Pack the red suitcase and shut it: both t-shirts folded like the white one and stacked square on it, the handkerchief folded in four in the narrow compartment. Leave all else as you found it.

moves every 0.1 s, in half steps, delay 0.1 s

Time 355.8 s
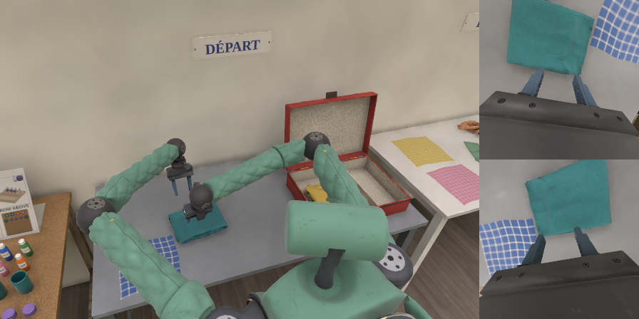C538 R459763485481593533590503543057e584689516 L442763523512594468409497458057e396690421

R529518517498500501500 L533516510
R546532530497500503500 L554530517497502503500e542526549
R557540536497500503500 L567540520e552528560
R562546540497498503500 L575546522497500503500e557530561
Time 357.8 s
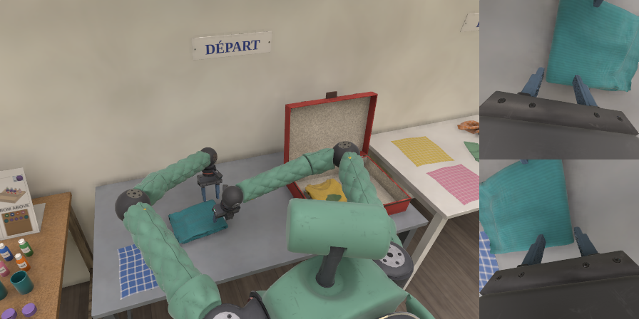C538 R485783503476593528589510544057e617702519 L472783533506593463409490459057e416700441

R502518499 L499518498
R502538499 L499538498
R502544499e492530500 L499544498
R500534500e492524500 L498534500
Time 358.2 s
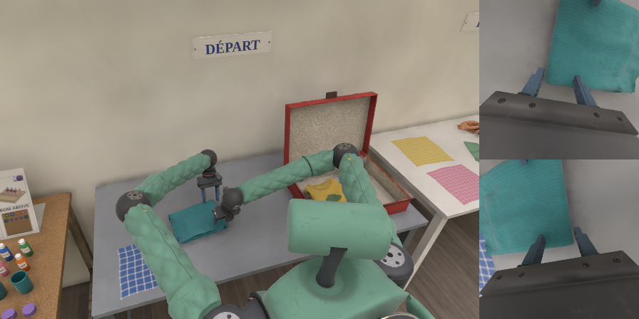C538 R485788503476593528589510544057e617705519 L472788533506593463409490459057e416703441

R500524498e490518500 L499526498
R501516496 L500514498
L501506496
R499506498500500500491 L501504496500500500491
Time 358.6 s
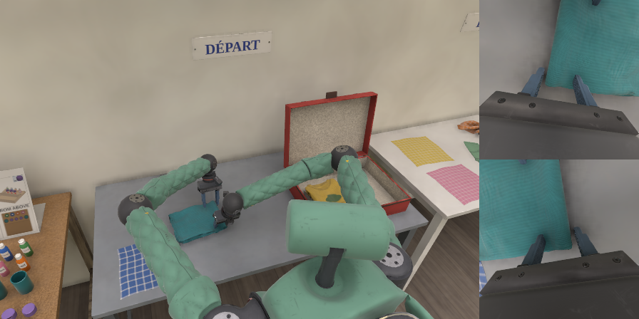C538 R486793503475593528589510544057e616707519 L471793533506593463409490459057e417707442

R497506497 L497504495
R495506497500500498483 L495504495500500498487
R495504497 L495504495e509506506
R497504495500500498490 L495504495500500498490e510508509
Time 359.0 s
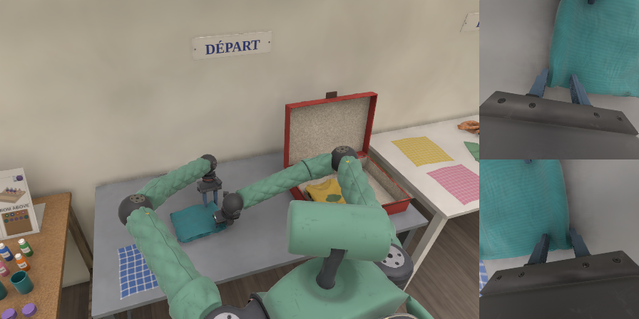C538 R485793503475593528589511544040e616708519 L471793533506593463409489459041e417707442

R495506495500500498490 L495504495
R495506495500500498490 L495504495500500498490
R495506495500500498490 L495504495502500500490
R495506495500500498490 L496504493502500500490
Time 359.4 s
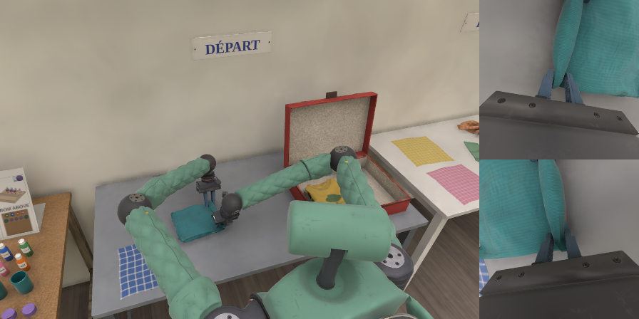C538 R484793502475593528589511544022e614708519 L470793533506593463409489459022e417706442

R495506495 L494504492500500498490
R495506495500500498493 L491504494500500498493
R493506494500500498493 L491504494500500500493
R493506494499500498495 L491504494500500500495
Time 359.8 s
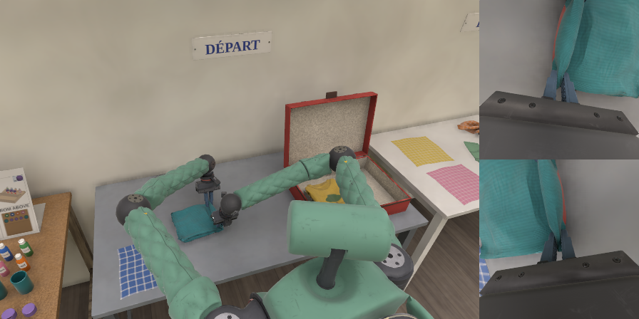C538 R483793502475593528589511544010e613708519 L469793532506593463409490459010e416705441

R493506494498500500495 L491504494500500500495
R495510495 L491504494500500500495
R497510495
R497510495500500498500
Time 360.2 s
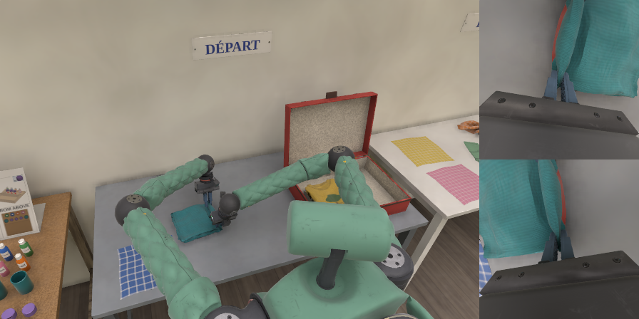C538 R482792501475593528589511544008e612708519 L468793531506593463409489459009e415706440

hold
hold
hold
R495492495 L493486494502500499500
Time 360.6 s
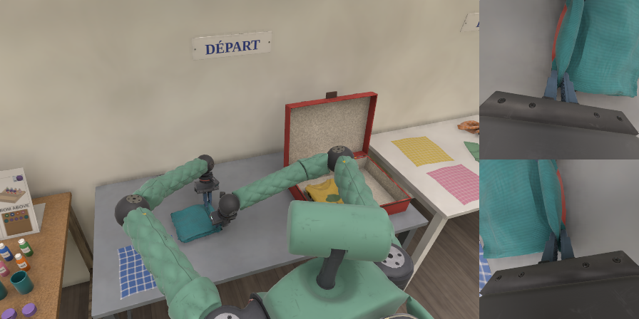C538 R482792501475593529589510544008e612707519 L468793531506593463409489459009e415706440

R489470493501500496500 L486464490503500497500
R482444490501502494500e469468501 L480438487503500495500e482480488
R477420484504502493500e461452499 L477420484504498493500e478472482
R474412479504502491500e453450497 L471408483504498491500e474472479
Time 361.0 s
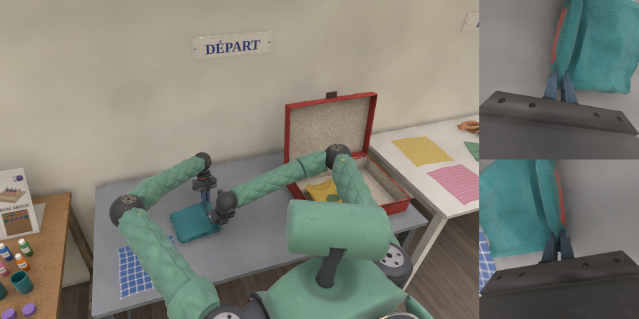C538 R479787501477593529590508544008e609704519 L465787530508593464409492459009e411702437

R468416478504502491500e446454495 L468414480504498491500e473476475
R461418480504502493500e442456494 L463418481504498493500e475480474
R460420480502500492500 L460420480502498492500e475480474
R456422479501500494500 L456422479501500494500e477480474
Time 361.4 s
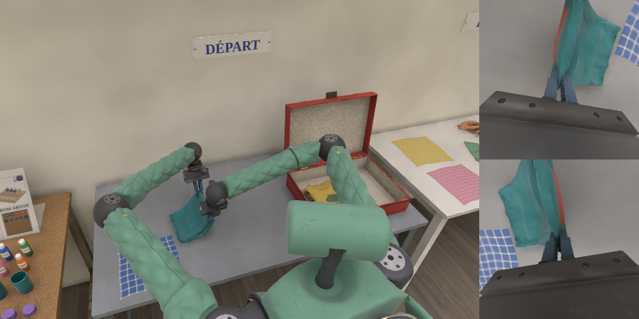C538 R473769497483593532590502543008e599691518 L458769527514594467409499458009e403694429

R454422477503502495500 L454424477503500497500e478478472
R459422476 L458422478501498496500e483480477
R464416477501500496500 L464416479501498496500e486478480
R477412484501496496500 L474412481501496496500e492472484
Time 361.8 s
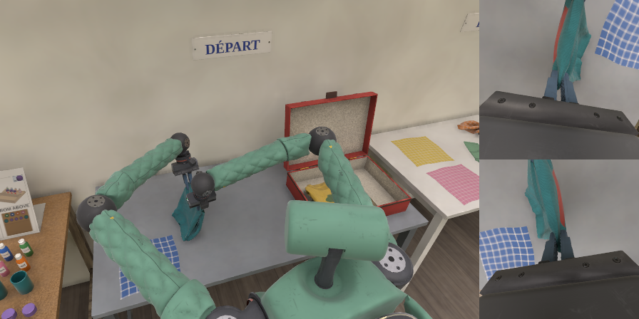C538 R463753492487593534591497542008e587681515 L448752522518593469410503457009e396687420

R485408486502494499500 L479406483500494498500
R496414489502490499500 L487414485500490498500
R506424493500488498500 L491426486500486498500
R520440501500484498500 L501440488502480499500e496484491
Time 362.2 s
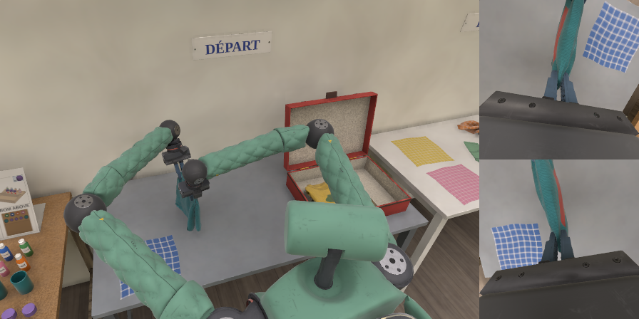C538 R459734489488593534589495546008e584671513 L443734519521593470412505453009e392679414

R535454506502478499500 L514452491502476499500e499488496
R553460513502472499500 L526460494501472496500e500492498
R564464517501468496500 L534464496501468496500
R571466523501466496500 L542464498503464497500
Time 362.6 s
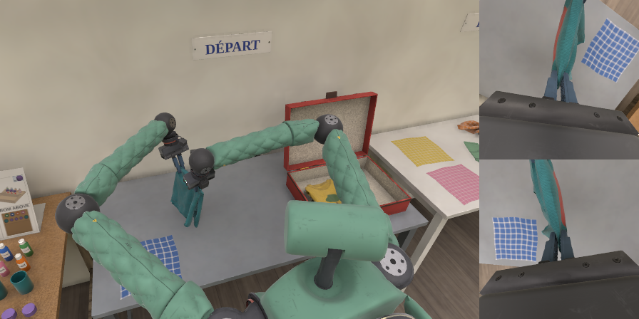C538 R467723491483593532579493562008e598666513 L445723517528593476423507436009e389674409

R574470526502464499500 L547468495502462499500
R574472526502464499500e594512504 L545472494502464499500e501492496
R572474525503466497500e591512499 L545474494503464497500e499488496
R567474522502468499500e581514497 L545474492503466497500
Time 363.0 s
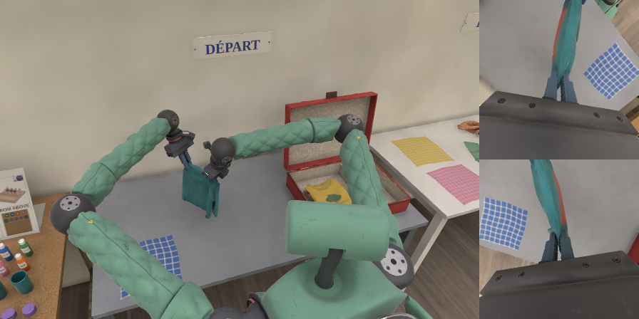C538 R480718496477593529562491578008e614667514 L454717516533593485440509420009e388671406

R563474521502468499500 L544476490502466499500
R561476521502468499500 L544476488504468499500
R559478520502468499500 L546476486504468499500
R559478520502470499500 L548478487502468499500e503484497
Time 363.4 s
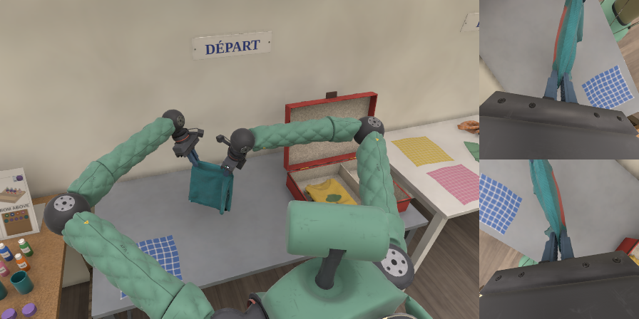C538 R495712502471593524539488591008e636670512 L464712514537593498464512407009e387667401

R560478523504470499500 L549478485502466499500e505480497
R561480521504470499500 L551480485504468499500e506482499
R560482523504468499500 L553480486504468499500e508480502
R558482524502468499500 L554480488504468499500e511476505
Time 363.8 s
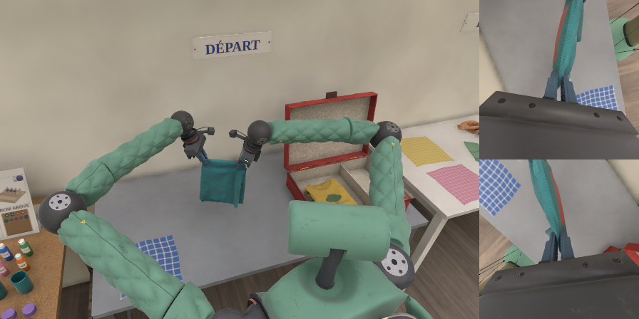C538 R506709506467592520521486597008e649673509 L473709512537592507484514402008e387662399

R558484524502470499500 L556482489504468499500e517472508
R557484526504470499500 L558484491504468499500e521470513
R559484529504470501500 L560484492504468499500e525466516
R559486529504470501500 L563486493504468501500
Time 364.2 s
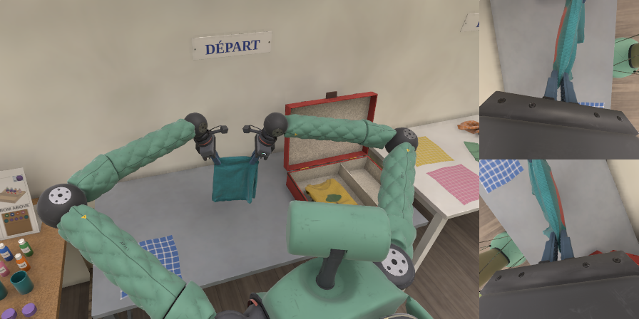C538 R519706512464592515498483599008e663677505 L486705510535592519508517402008e390654398

R559486530504470501500 L565486495504468501500
R549488526504476499500 L554488497504474501500
R535492519504482499500 L540490497502480500500
R515494506502490500500 L517494496e517488514
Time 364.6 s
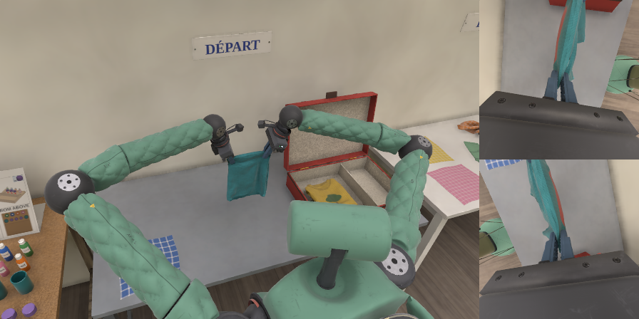C538 R531703519460591509478481596008e675682500 L499703509529592528529520406008e396645401

L503496497502496499500
hold
hold
hold
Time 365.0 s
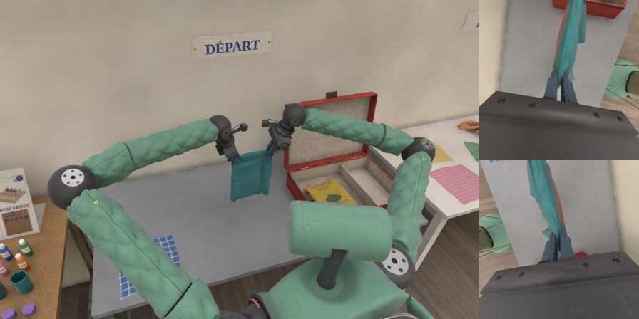C538 R533703520460591508474480594008e677683499 L501703509528591531533521408008e398643402

hold
R501496496 L501496496
hold
R499494496 L499496496
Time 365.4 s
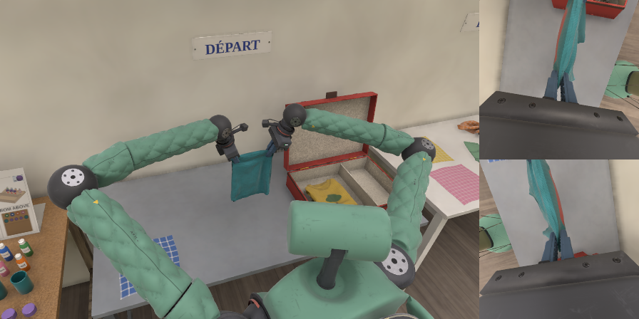C538 R534703520460591508474480595008e677683499 L502703509528591530533521408008e398642402

hold
L499496496500498500500
hold
hold
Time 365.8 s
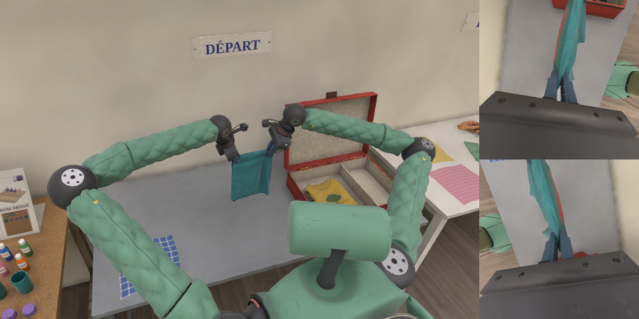C538 R534703520460591508474480594008e677683499 L502702509528591531534521408008e398642402

hold
hold
hold
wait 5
B500498499
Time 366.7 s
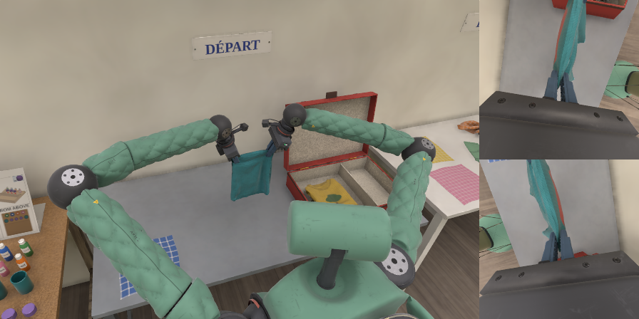C538 R534703520460591508474480594008e677683499 L502702509528591530534521408008e398642402

B499494499
B499488500
B498481501
B498474500
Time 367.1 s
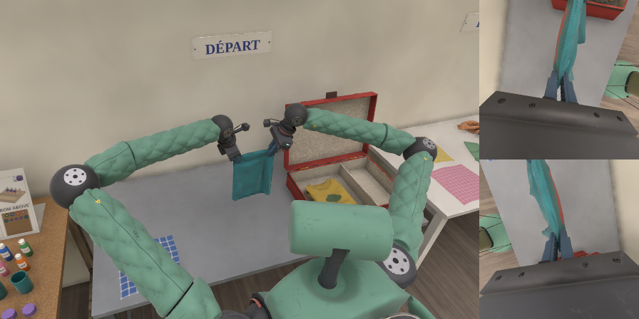C538 R536703521460591509474480595008e680683499 L504702510528591531534521408008e401642403

B497468500
R504498499 B496462500
B496457500
B496453500
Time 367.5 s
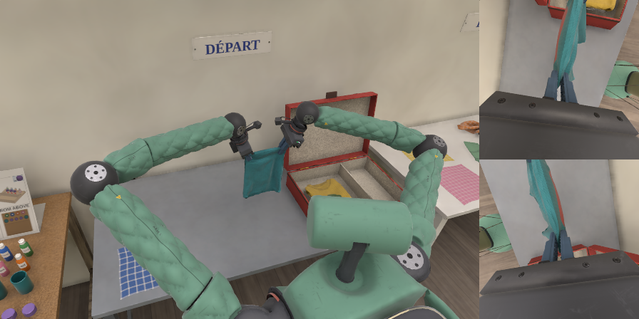C538 R548703525460591508474480595008e692683504 L517702514528591530534521408008e414642407

B495448499
B494445499
B495444500
B495443500
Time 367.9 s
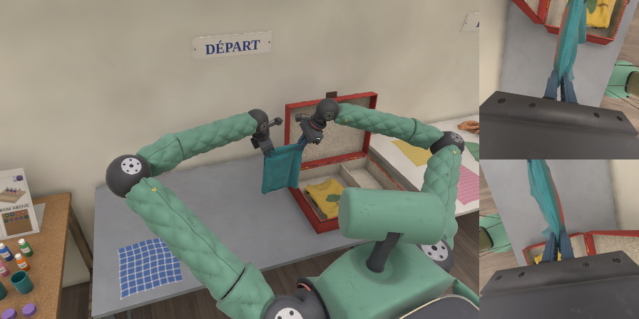C538 R570703532460591508474480595008e713683510 L538702521528591530533521408008e434642414

B494442500
B494441500
B495441500
B495444499
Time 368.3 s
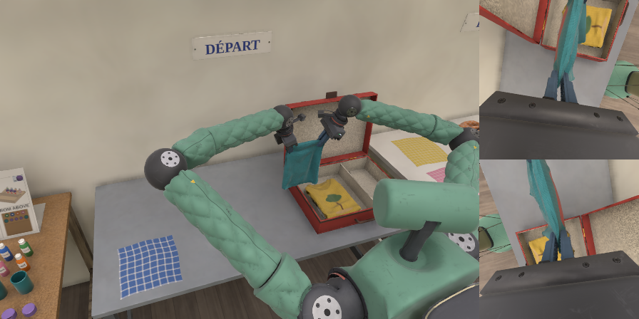C538 R593703540460591508474480595008e736683519 L561702529528591530534521408008e458642422

B495448499
B495451500
B496455500
B496460500
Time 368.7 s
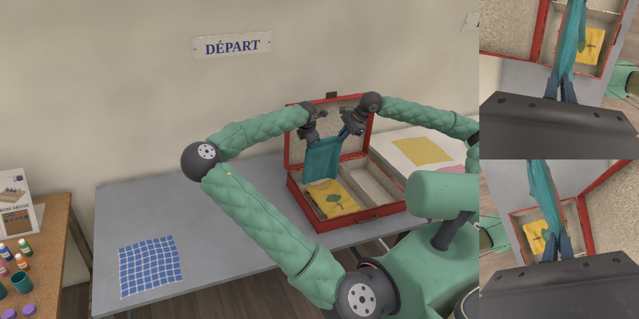C538 R616703548460591508474480595008e758682526 L584702537527591530533521408008e480642429

L497498497 B496465500
B497471500
B498477499
B499483500
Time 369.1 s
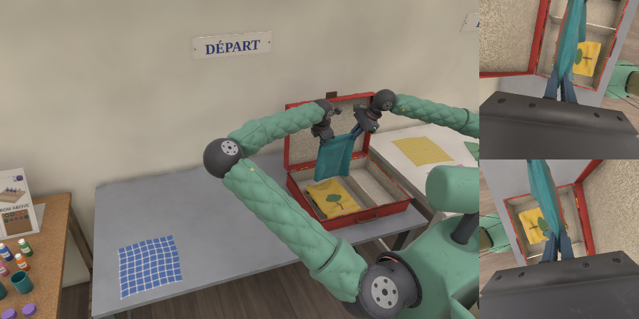C538 R630703552460591508474480595008e773682531 L598703542528591530533521408008e494642434

B499490500
hold
hold
hold
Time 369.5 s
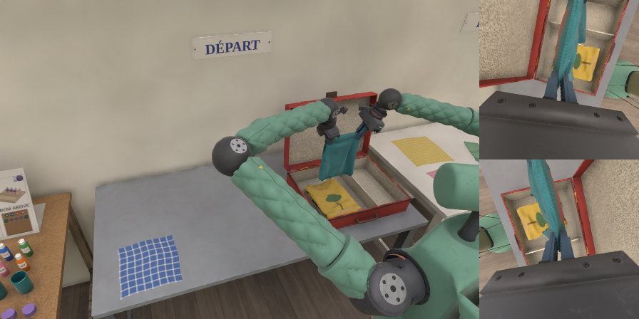C538 R635703554460591508475480595008e777682533 L603703544528591530533521408008e499643436

hold
hold
hold
hold
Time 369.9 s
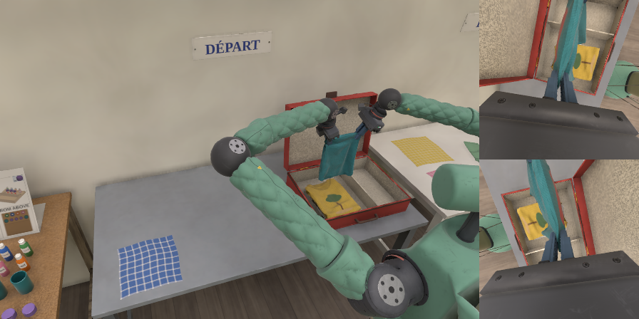C538 R635703554460591509474480595008e778683532 L603703543528591530533521408008e499642436

hold
R495496495
hold
hold
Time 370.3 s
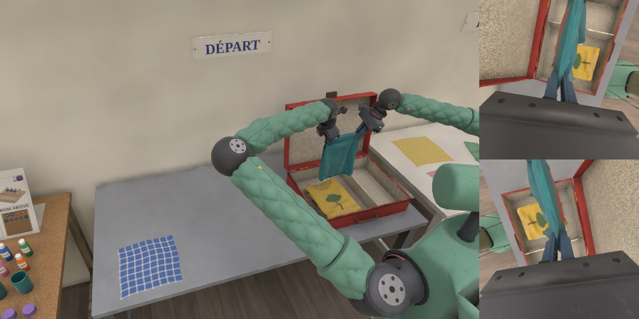C538 R634703554460591509474480595008e778683532 L603703543528591530533521408008e499642436

hold
hold
hold
hold
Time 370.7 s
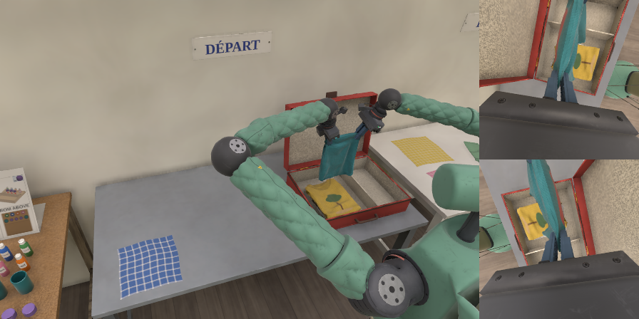C538 R635703554460591508474480595008e778683532 L603703543528591530533521408008e499642436

hold
hold
R496498509502498500500 L494498509502498500500
R490498524504498501500 L491498522504498501500
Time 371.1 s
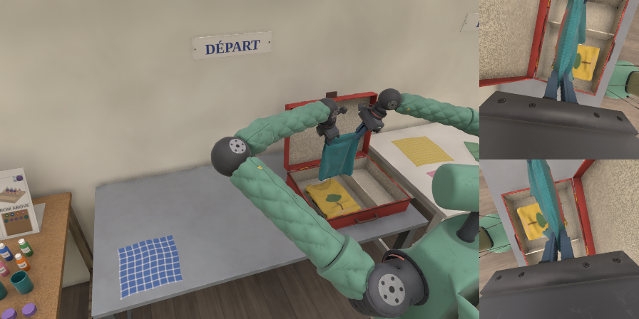C538 R634703554460591509474480594008e778683532 L603703544528591531533521408008e499642436

R484502539508500502500 L485502536506498501500
R481506547508502502500 L481506547508498502500e510514527
R481512547508502502500 L480512549508498502500e512514528
R483514545508502502500 L483512545510498502500
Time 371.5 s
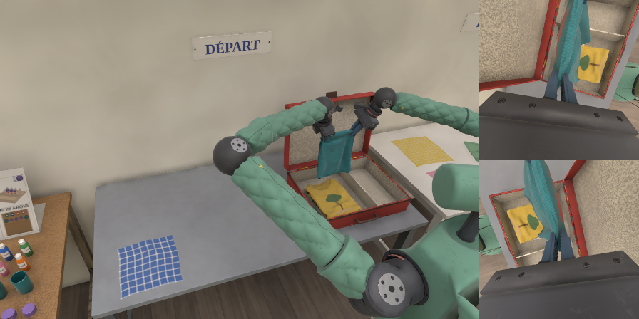C538 R631704563459590513475475594008e775683534 L599704553526590534534525409008e500644439

R484516539508500502500 L484514539508498502500
R485516536508500502500 L485516538508498502500
R485522536507500504500 L485524536506498501500
R488528534505502503500e483514510 L486528534506498501500e510522529
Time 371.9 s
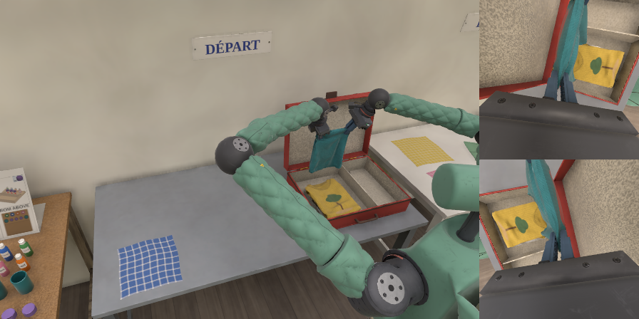C538 R628709572457589517476470592008e772686536 L596708562525589539534530411008e501647443

R489534530504502501500 L487534530506498501500
R490540526506500501500 L488542526506498501500
R491546520 L491546519
R493548513 L493546513e506530526
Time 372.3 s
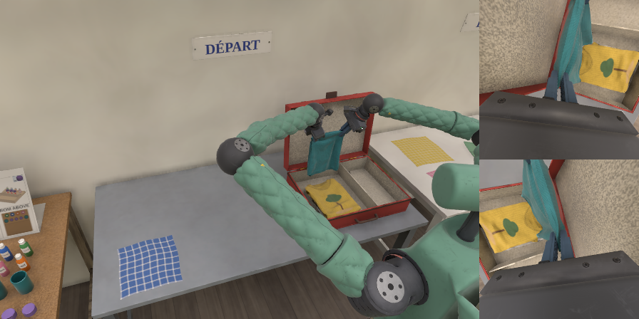C538 R626718579456588520477467592008e771689537 L594717569524588542535533412008e502650447

R495548505 L494548507
R498550501 L498550501
R500550498 L499550496
R502546490e497520503 L500546490e504526517
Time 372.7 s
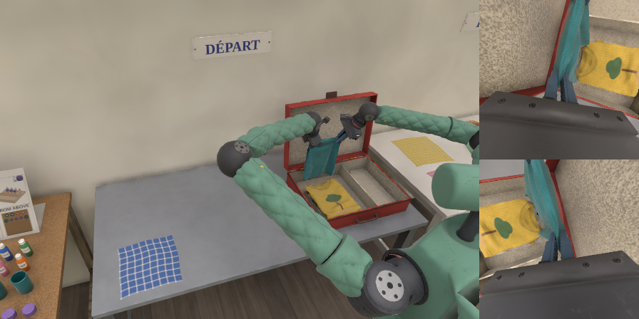C538 R625729581456587520477467592008e770694538 L593728571523588542535533412008e502655450

R505542479 L505544479
R510534467 L510534467
R512526458 L513528456
R514522450499500498500 L514522452498500500500
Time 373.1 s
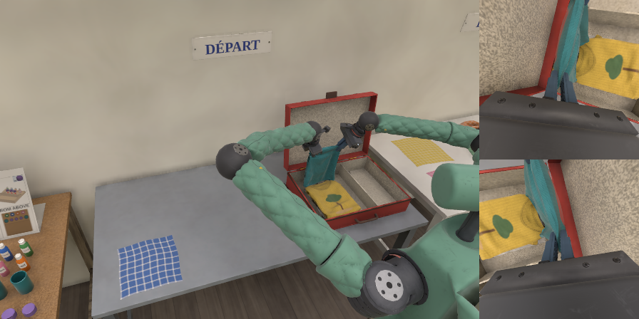C538 R627739575456587521477467592008e774698536 L595739565523588542535533412008e500658449

R514520450495498497500 L514518452496500499500e496510501
R515520454494498499500 L514520452494500499500e498506501
R513516464496500499500 L511516464494500499500
R509512471497500497500 L508514473
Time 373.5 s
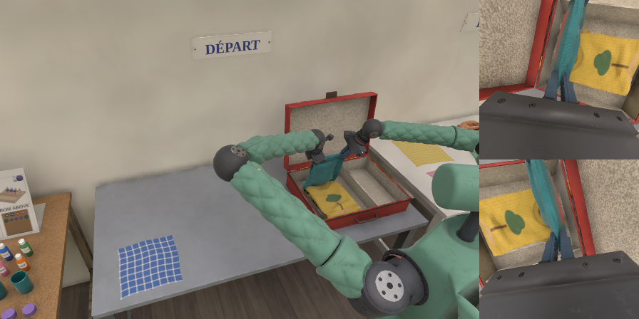C538 R630743567457588518476470592008e777699534 L598743556524589540535530411008e499658448

R504506484 L504506484498500500500
R499500494
R499496498500498500500
hold
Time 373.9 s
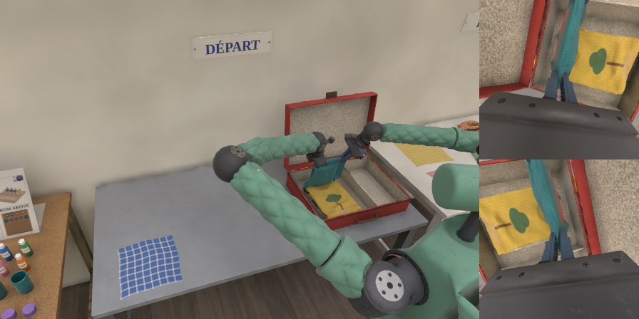C538 R630745565458589516476471593008e778700534 L599744554524589538534529411008e499658448

L499496496
hold
hold
L497498497
R497498497
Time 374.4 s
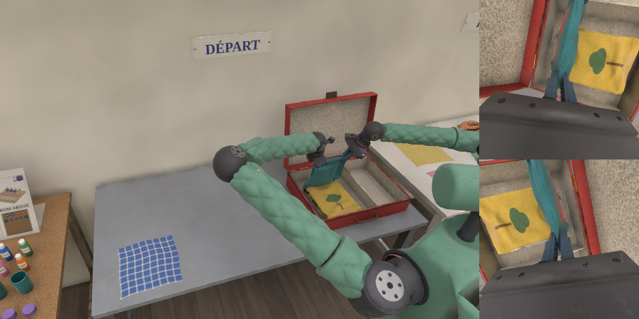C538 R630745565458589516476472593008e778700534 L599744554524589538534529411008e499658447

L497496497
hold
hold
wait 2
R499496496
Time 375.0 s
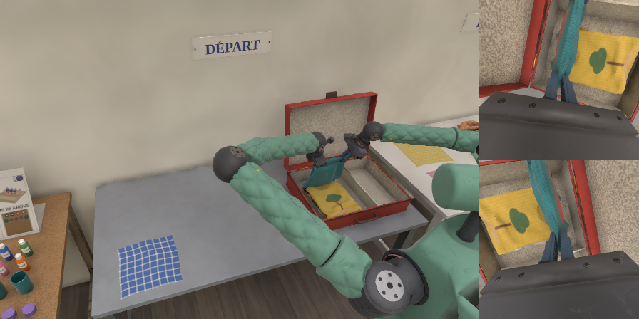C538 R630745565458589516476472593008e778700534 L598744554524589538534529411008e499659447

R500498492500500500500 L500498492
R504500484 L504500482498500500500
R508502473498500500500 L507504473497500497500
R511506462495498497500e505502497 L511508462497500497500e498510501
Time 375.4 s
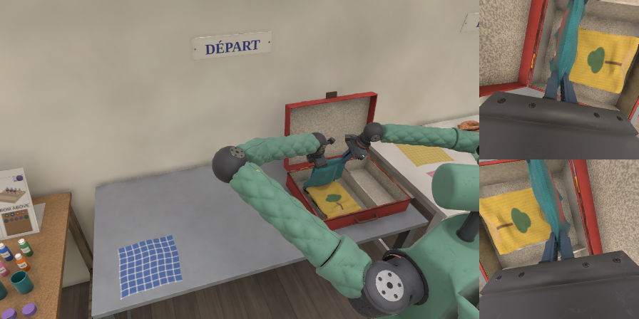C538 R631745563457589516476472593008e778700534 L599745552525589537534528410008e498659447

R513510456495498497500e505502497 L513512456494502499500e498508501
R513512456494498499500e505506497 L513512456494502499500e499510504
R512516458494498499500 L512516458494500499500
R512520460495498497500 L512520460494500499500
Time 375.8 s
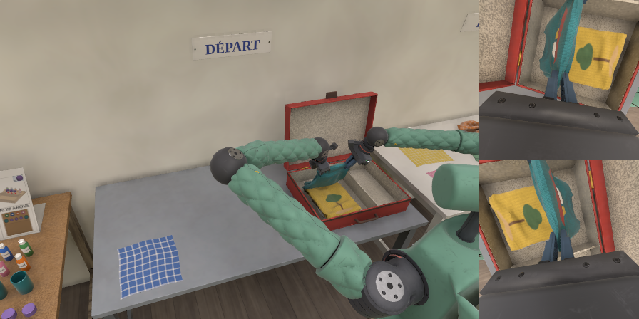C538 R634748554459590511474476594008e781700532 L602748543526590533534524409008e497659445

R513522462495498497500 L511522462494500499500
R513524462494500499500 L511524462495500497500
R511526462494500499500 L511526462495500497500e498518508
R509528461497498497500 L511528462494500499500e498516508
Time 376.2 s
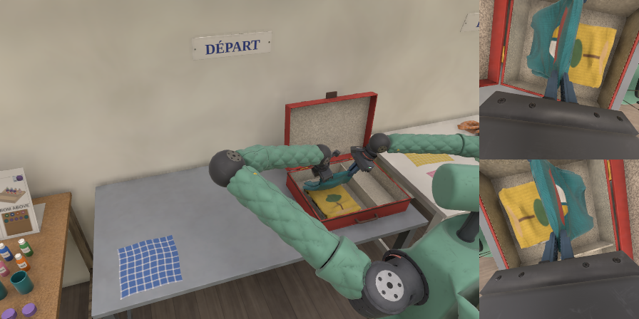C538 R636754546460591508474481595008e784702530 L604753536528591530534520408008e496661445

R510528465497498497500 L510528465496502499500e502518511
R510530465494498499500 L510532465496502499500
R510530467494498499500 L508532467494500499500
R509532469 L507532469494500499500
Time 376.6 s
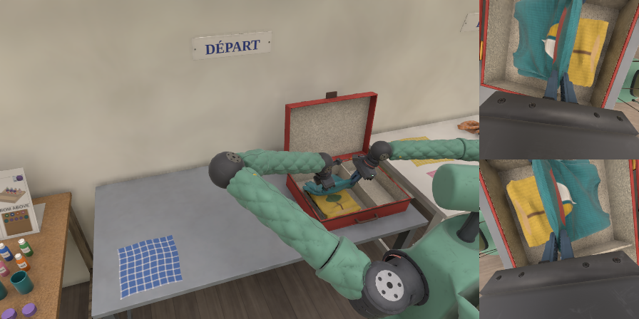C538 R639761539461592504473484595008e785705529 L607760529529592526533516407008e495663445

R509534469496498499500 L507534469496500499500
R509534471494498499500 L507536471496500499500
R506536475495500497500e495512503 L508536473495500497500e503526515
R506538475495500497500e493508504 L508536475495500497500
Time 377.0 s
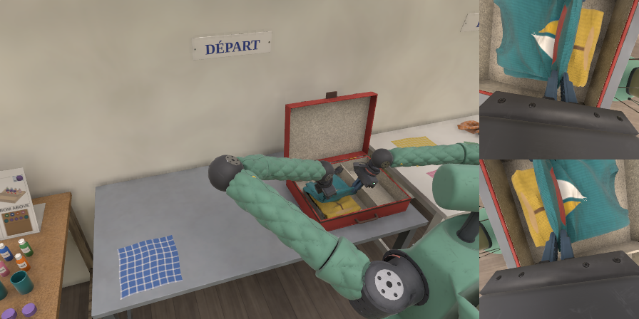C538 R641769534462592501472488595008e787708528 L609768523530593523532513406008e495667447

R505534479495498497500e493512504 L505534479494500499500
R504524484 L502526484494500499500
R502514490498498500500 L500516490
R501504494 L499504494
